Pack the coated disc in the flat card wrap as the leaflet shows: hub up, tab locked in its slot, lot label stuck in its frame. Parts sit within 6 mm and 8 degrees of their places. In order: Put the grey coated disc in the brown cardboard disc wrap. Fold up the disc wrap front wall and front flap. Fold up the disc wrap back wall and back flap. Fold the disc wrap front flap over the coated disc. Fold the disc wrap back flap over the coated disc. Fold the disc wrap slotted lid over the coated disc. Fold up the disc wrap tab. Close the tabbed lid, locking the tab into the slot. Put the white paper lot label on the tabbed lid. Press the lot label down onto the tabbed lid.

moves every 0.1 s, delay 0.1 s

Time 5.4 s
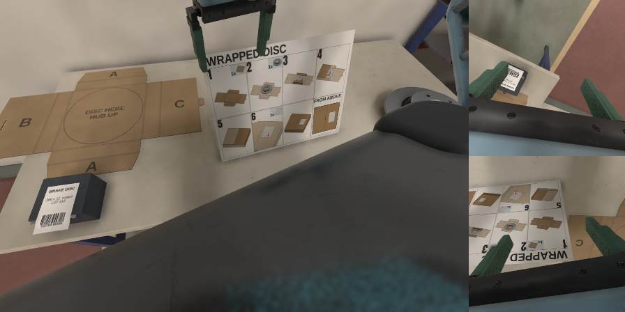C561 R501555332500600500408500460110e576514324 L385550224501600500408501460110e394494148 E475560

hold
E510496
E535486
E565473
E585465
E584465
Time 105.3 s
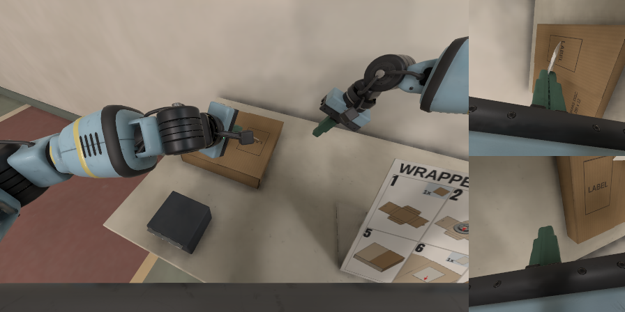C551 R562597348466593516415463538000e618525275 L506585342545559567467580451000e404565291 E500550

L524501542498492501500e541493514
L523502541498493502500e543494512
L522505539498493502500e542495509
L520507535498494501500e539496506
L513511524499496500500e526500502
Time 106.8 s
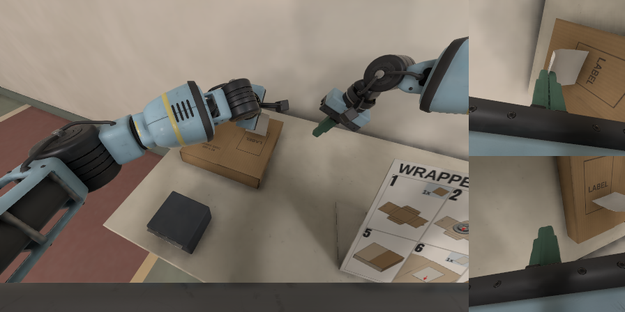C551 R562598348466593516415463538000e618525275 L522591369532564570473577442000e434562299 E500550

hold
hold
R495502504 L500506501
R490505508 L499511501500501500500
R488506510 L497512496
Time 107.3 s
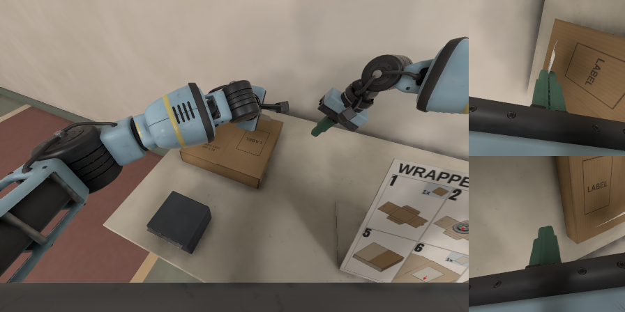C551 R561598350466593516415462538000e617525276 L522593369532564570473577442000e434563299 E500550

R488505510 L494510490
R488505510 L493511485
R489506510 L492512484
R489505510 L494513485e489506497
R488505510 L494513487
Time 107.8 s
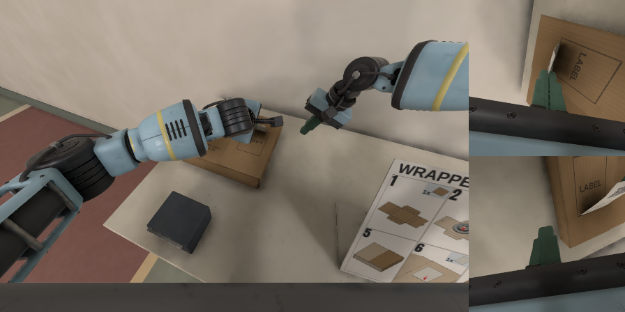C551 R555601355466593516415463538000e611527282 L519599363533564569473577442000e429568297 E500550

R488506510 L495513489
R489506509500501500500 L495514490
R489505509 L497508493
R489504509 L499502498
R493503506
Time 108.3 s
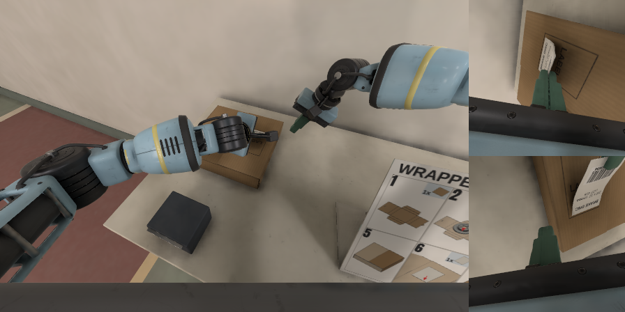C551 R549604360466593516416463539000e604530287 L516604358533564569473577442000e425572295 E500550

hold
hold
hold
hold
hold
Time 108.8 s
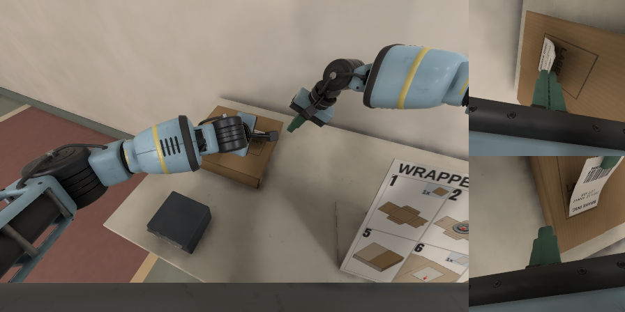C551 R548605361466593516416463539000e602531288 L516605358533564569473577442000e425572295 E500550

hold
R500499499
hold
hold
hold
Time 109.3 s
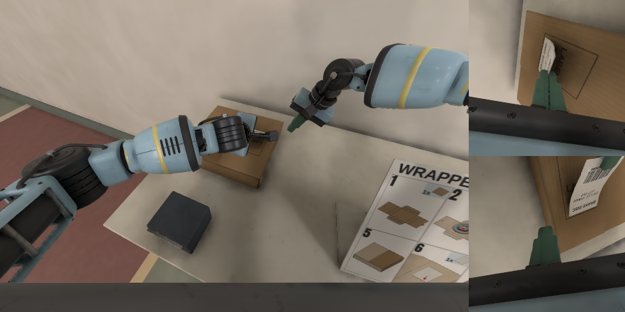C551 R548605361466593516416463539000e602531288 L516605358533564569473577442000e425572295 E500550

R490504506 L501504498
R479508512 L501508495
R474510514 L499513494
R474509514 L497514495
R475509514 L498514495
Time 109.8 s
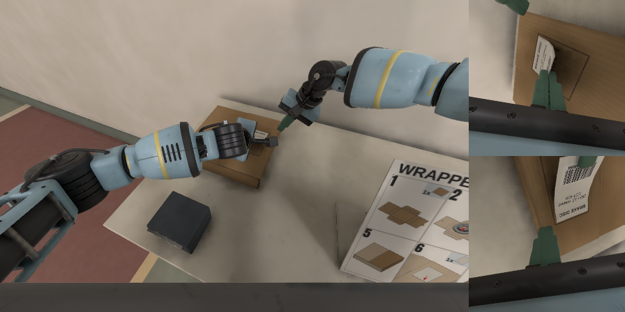C551 R539608366466593516416463539000e595534292 L516609356533564569473577442000e425574294 E500550

R477509513 L499513496
R486505508 L499512497e500512495
L499511497e500514494
Re499497501 L499507498
hold
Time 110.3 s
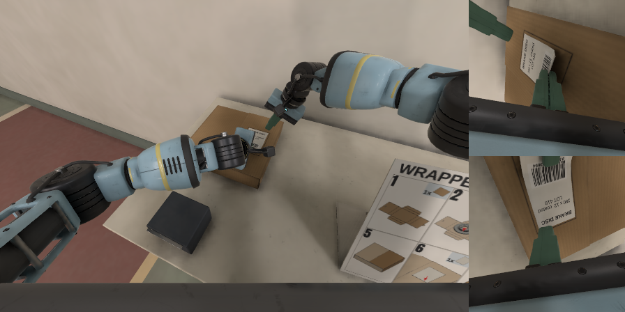C551 R531611370466593516416463539000e585538296 L516614354533564569473577442000e424580291 E500550

R499500500 L500500500
hold
R499501500
R492505503
R485510507
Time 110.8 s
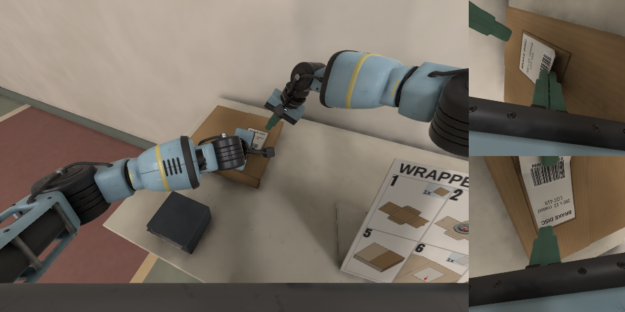C551 R531611371466593516416463539000e584538296 L515615354533564569473577442000e424580291 E500550

R480513508
R481513508
R488511505
R495508503
R499507501
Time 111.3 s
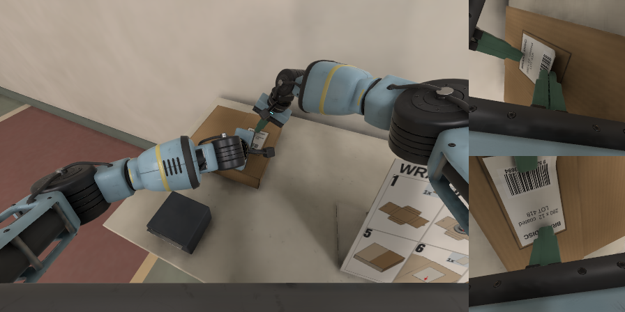C551 R523617374466593516416463539000e573544298 L516615354533564569473577442000e424580291 E500550

R499506500
R500504500
hold
hold
R500504502 L500499500500500500516
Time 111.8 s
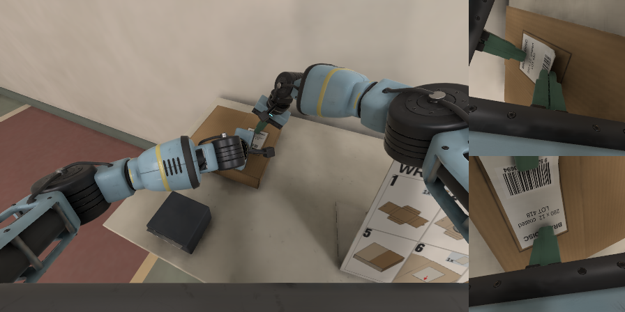C551 R522619374466593516416463539000e572546299 L515615354533564569473577442000e424580291 E500550

R501504503 L500498500
L500498500
L499499497
L495499491
L491497486
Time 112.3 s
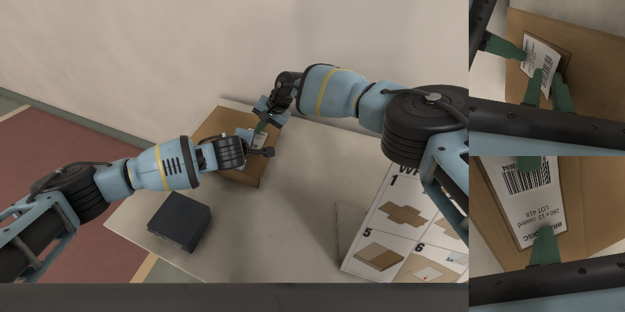C551 R523619375466593515416463539000e571547299 L515614354533564569473577442016e424580291 E500550

L485493487
L479488492
L473483499e474488498
R500504501 L468479507e471483498
R498504496502501499500 L465477512e471482497
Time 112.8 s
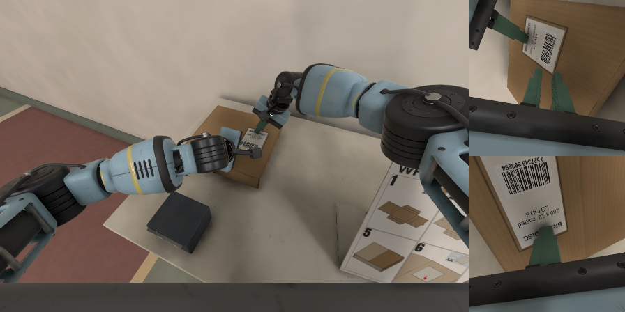C551 R523619375466593515416463539000e571547299 L506609348533564569473577442016e414579290 E500550

R495504489503501499500 L464477515e472482496
R492504483502501499500 L464474519e474480496
R490505479502501499500 L464473522e476480496
R489505478502501498500 L463473524e479480496
R490505479501501498500 L465476523e482482495
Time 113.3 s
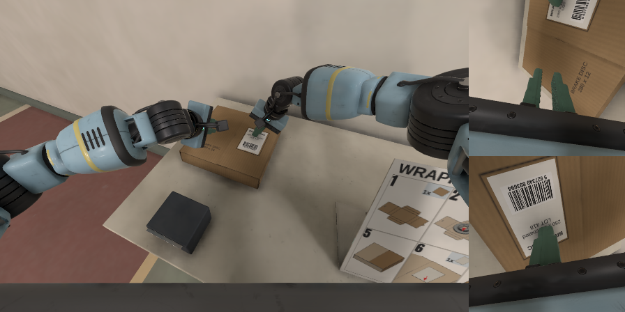C551 R520618370468592522416462539000e577540298 L487595357533564569473577442016e399568287 E500550

R490505479501501499500 L478484515
R491505479501501499500 L492495505
R491505479501501499500e503493499
R490505478501501499500e504496499
R490506478501501499500e503497499
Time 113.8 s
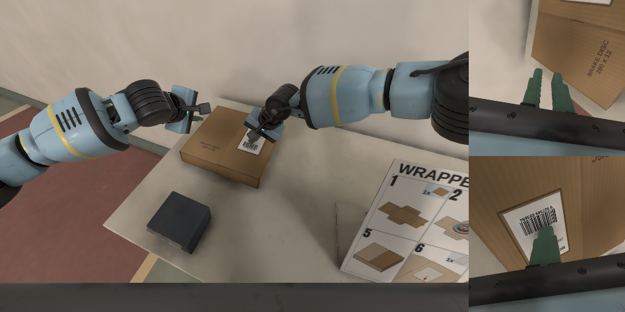C551 R516618361472591529416462539000e579532297 L477589364533564569473577442016e393563286 E500550

R490504479501500499500e503498499
R492497485500500499500e504499499
R493490494e503499499
R489489509
R484495519
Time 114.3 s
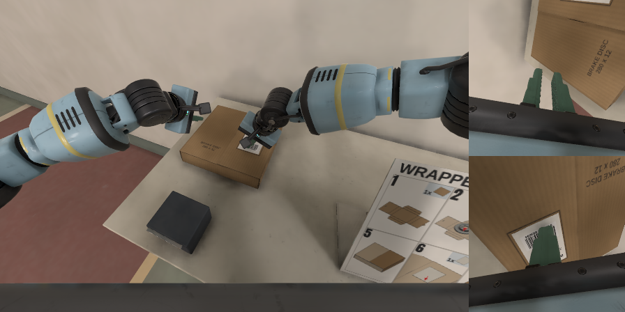C551 R512615356474591531416462539000e581530296 L477588364533564569473577442016e394564286 E500550

R481500523
R482500522
R489500513
hold
hold
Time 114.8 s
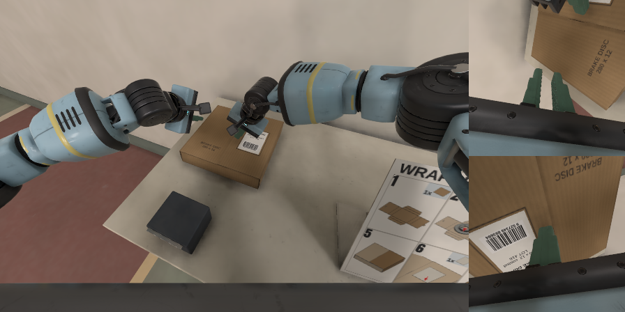C551 R504615365474592531416463539000e571536298 L477589364533564569473577442016e394563286 E500550

R500500500
R500501501
R500505501
R500508500
R500509500
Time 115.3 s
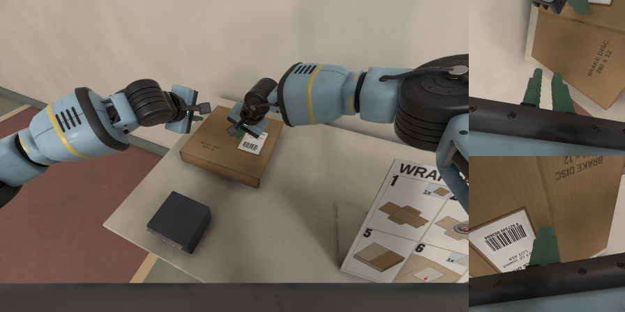C551 R504616365474591531416463539000e571537299 L477589364533564569473577442016e394563286 E500550

R500507500
R500506500
R500505500
hold
hold
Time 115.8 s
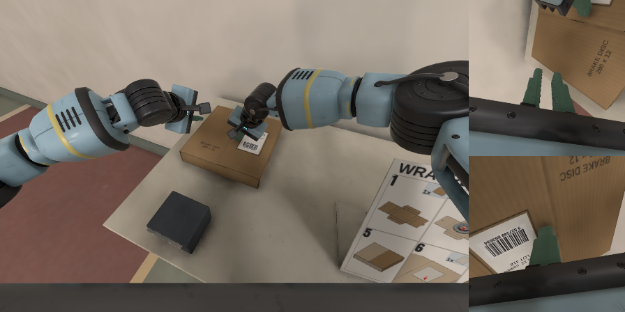C551 R504619365474591531416462539000e570539299 L477588364533564569473577442016e394563286 E500550

R500505500
R500506500
R500507500
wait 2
R501493499500500500540 L500500501500500500540
R504480497500500500540 L500500501500500500540
R518472490499500500540 L500499500500500500536
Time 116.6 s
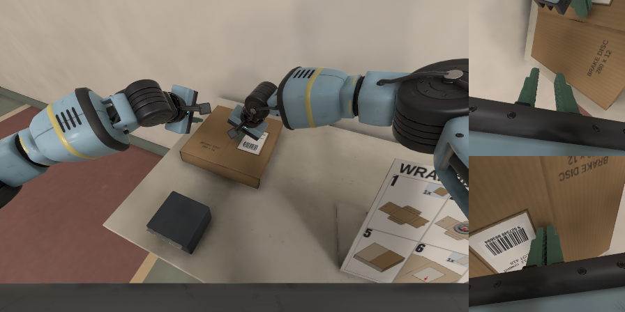C551 R504618365473591531416462539003e571538299 L477589364533564569473577442024e394564286 E500550

R531471482498499500540
R538474477498499501528e543474487
R540476476498499501500e544475483
R540476476498499501500
R540476476497499501500
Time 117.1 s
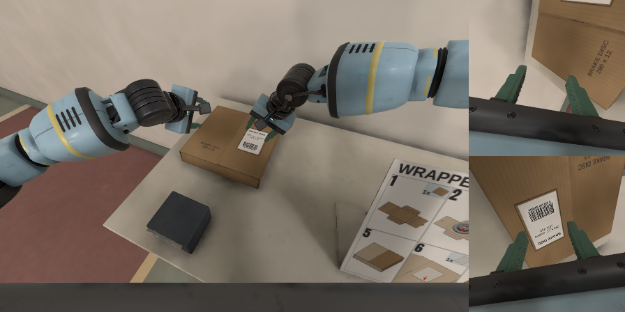C551 R522602355472592529416462539060e589525293 L477589364533564569473577442060e394564286 E500550

R540477476497499501500
R540477476
R540476476498499500500
R537477478497499500500e533494472
R523486486e519495482
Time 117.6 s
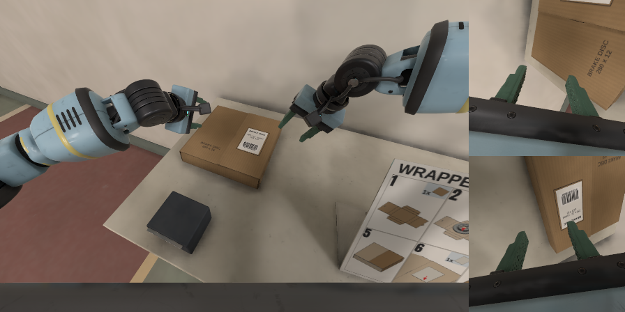C551 R543589341470592525416462539060e612519278 L477589364533564569473577442060e394564286 E500550

hold
hold
R500502500
hold
hold
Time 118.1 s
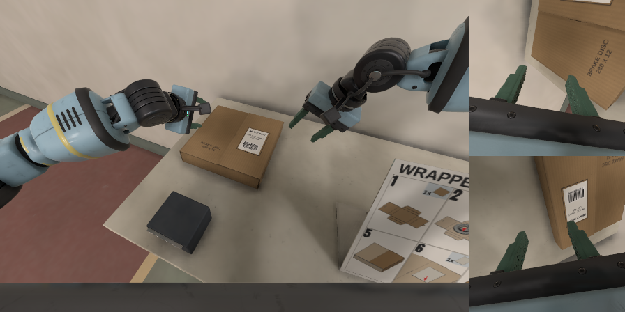C551 R547587339470592524416463539060e617518274 L477589364533564569473577442060e394564286 E500550

L501500500
R501500500
hold
hold
hold
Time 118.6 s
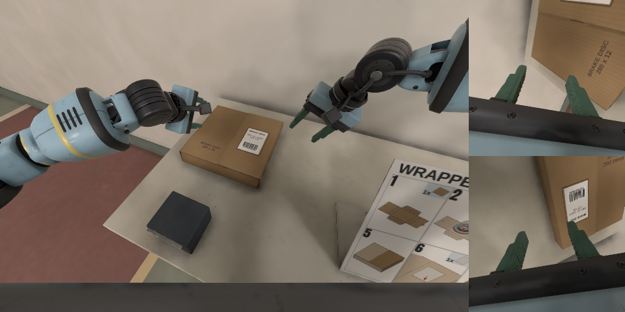C551 R547587339470592524416463539060e617518273 L477589364533564569473577442060e394564286 E500550

hold
hold
hold
hold
hold
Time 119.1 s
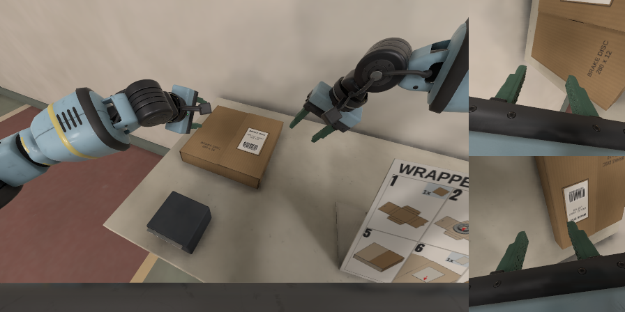C551 R547587339470592524416463539060e617518273 L477589364533564569473577442060e394564286 E500550

hold
hold
hold
hold
hold
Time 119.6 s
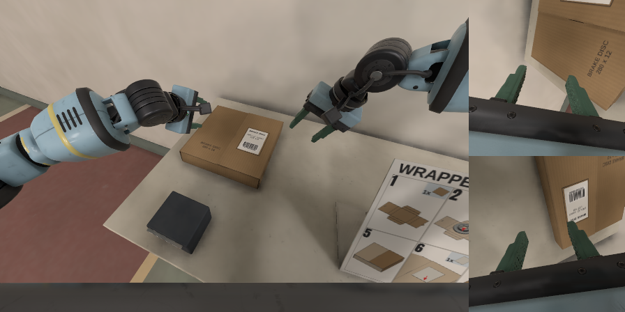C551 R547587339470592524416463539060e617518273 L477589364533564569473577442060e394564286 E500550

done
